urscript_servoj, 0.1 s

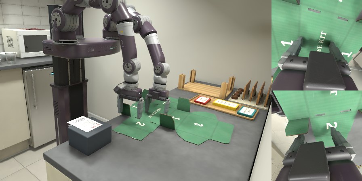R joints -4 48 41 77 0 15 -89, 434 -161 46, -1 0 -100, 100 5 -1, 93. L joints -22 70 29 47 14 32 -76, 506 -23 16, 1 -14 -99, -100 -5 0, 93. Torso joints 872. Base. Camera 896 -900 443, -48 82 -31, 85 52 5
servoj([-0.0744, 0.8313, 0.7091, 1.3516, -0.0009, 0.2568, -1.5501]) # right
rq_move(2) # right
servoj([-0.3871, 1.2154, 0.5140, 0.8123, 0.2373, 0.5554, -1.3290]) # left
rq_move(2) # left
set_torso([0.872])
set_base([0.000, 0.000, 0.0000])

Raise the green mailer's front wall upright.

servoj([-0.0736, 0.8339, 0.7053, 1.3475, -0.0001, 0.2635, -1.5516]) # right
servoj([-0.3840, 1.2562, 0.5093, 0.7861, 0.2570, 0.5467, -1.3479]) # left
rq_move(0) # left
set_torso([0.870])
